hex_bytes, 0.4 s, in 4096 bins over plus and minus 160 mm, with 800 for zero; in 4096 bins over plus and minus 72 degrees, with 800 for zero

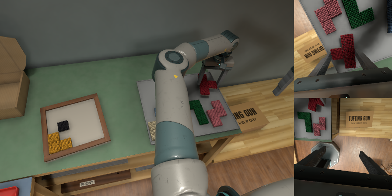R 568 545 448, 0 100 0, 99 0 13, 128. L 347 749 652, 0 100 0, -100 0 4, 88. Base. Camera 813, 3 81 59, 100 -4 0

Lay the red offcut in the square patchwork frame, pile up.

80080080080080080000095BC8475A8087FE91C63F800800800
